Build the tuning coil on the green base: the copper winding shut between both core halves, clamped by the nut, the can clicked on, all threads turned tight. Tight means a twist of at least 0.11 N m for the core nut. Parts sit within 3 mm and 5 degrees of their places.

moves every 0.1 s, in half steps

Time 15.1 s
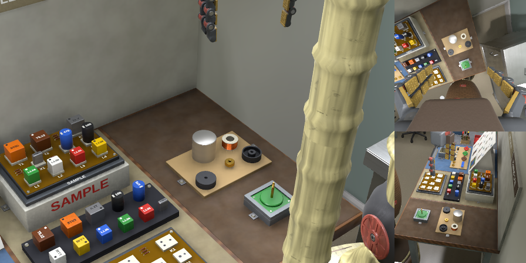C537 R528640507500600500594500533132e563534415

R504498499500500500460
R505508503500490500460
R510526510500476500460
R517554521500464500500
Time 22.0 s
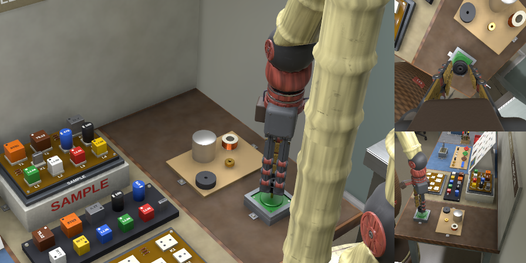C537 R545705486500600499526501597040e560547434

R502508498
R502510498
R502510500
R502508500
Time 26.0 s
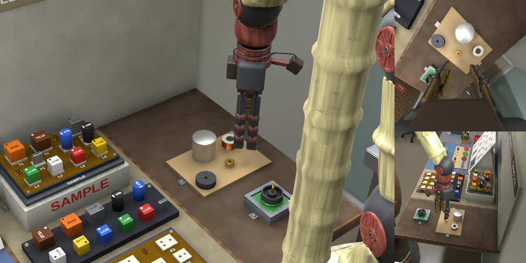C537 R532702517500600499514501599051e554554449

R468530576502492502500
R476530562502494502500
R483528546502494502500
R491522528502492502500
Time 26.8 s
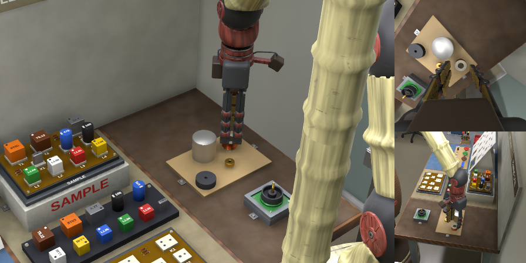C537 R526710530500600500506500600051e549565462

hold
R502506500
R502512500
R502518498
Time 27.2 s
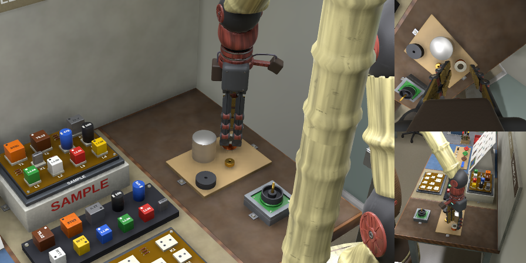C537 R526712531500600500506500600051e548566462

R502516500500500502480
R502512498
R502504500
R502500498
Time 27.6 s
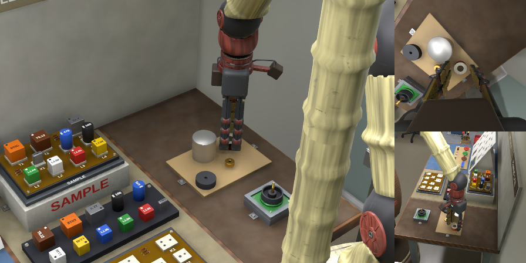C537 R526715531499600500506500600049e548568464

hold
hold
hold
hold
hold
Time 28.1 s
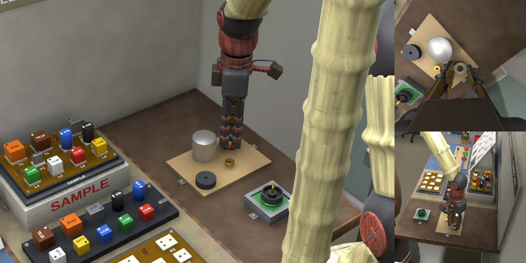C537 R526715531500600500506500600033e548568464

R506484491
R512468477
R521450451
R530440427
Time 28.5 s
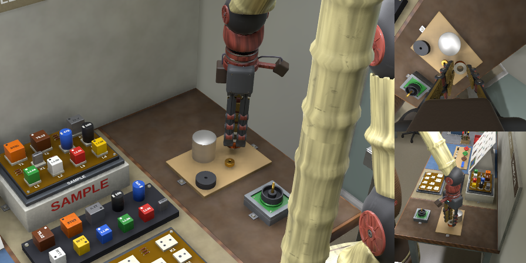C537 R529709524499600500506500600033e550563459

R537438413
R539442409
R540452406
R540456406
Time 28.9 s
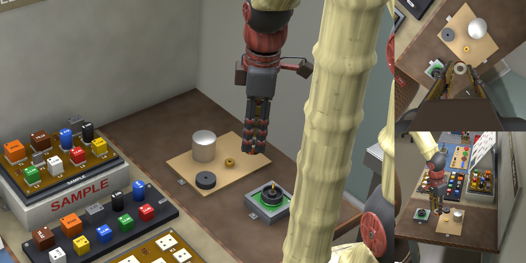C537 R536699508499600501506499600033e556550442

R540464404
R538474407
R535500420
R527524442
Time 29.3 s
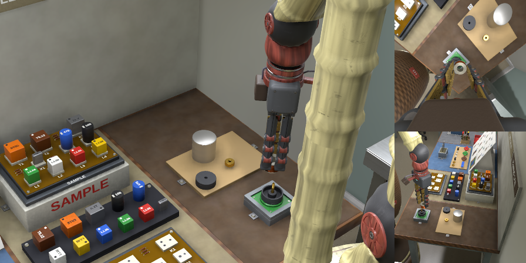C537 R544696488499600501506499600033e561543428

R514544469
R504550489
R502540498
R502524498
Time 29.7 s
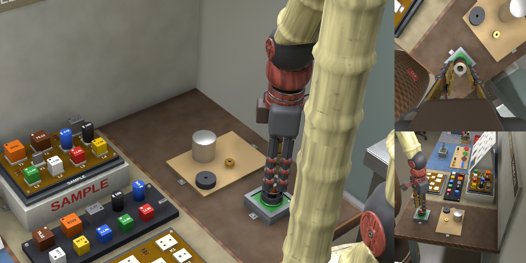C537 R545705486500600500506500600033e560547433

R504508497
hold
hold
hold
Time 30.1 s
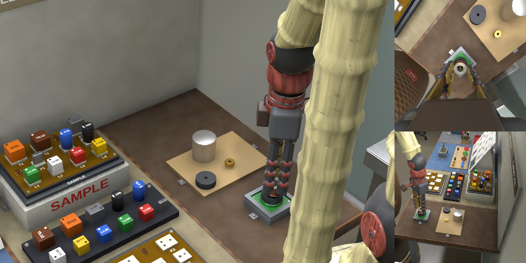C537 R545706486500600500506500600033e560547434

hold
hold
R500498498
R500502498
R502508500
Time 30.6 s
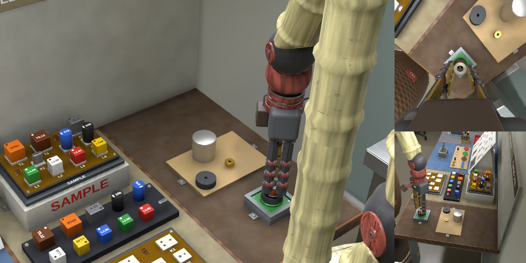C537 R544706486500600500506500600033e560548434

R502510500
R502510500
R502508500
R502508498
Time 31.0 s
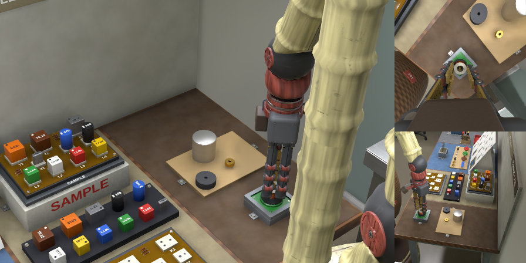C537 R545709486500600500506500600033e559549436

R502508498
R502508498
R502496498
hold
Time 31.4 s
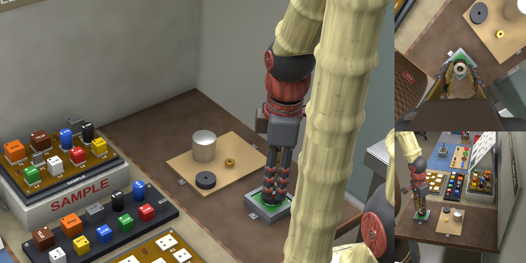C537 R545710486500600500506500600034e559550437

hold
hold
hold
hold
R504498499500500500510
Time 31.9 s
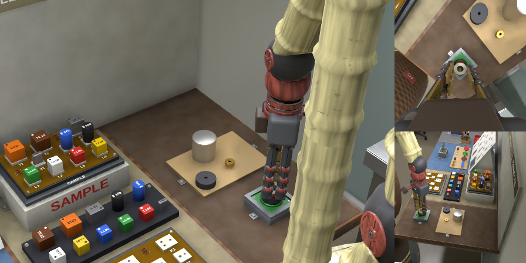C537 R544709486500600500506500600033e559549436

hold
hold
R502496498
hold
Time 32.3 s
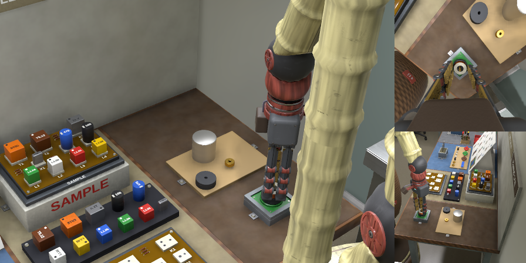C537 R545710486500600500506500600039e559549437

hold
hold
hold
R500488500500500500512
R498472500
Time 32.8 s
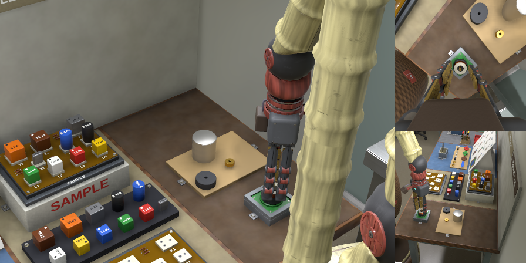C537 R544708486500600500506500600044e559549436

R481456508
R455446521
R428460535
R410488541
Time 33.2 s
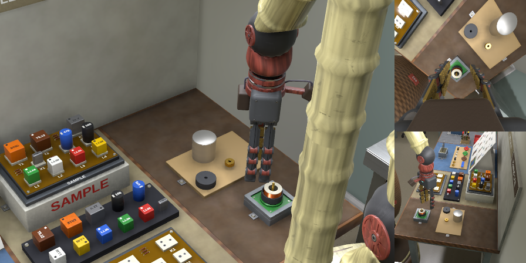C537 R534700491500600500506500600056e557546432

R407518543
R412532540
R427538533
R444536524
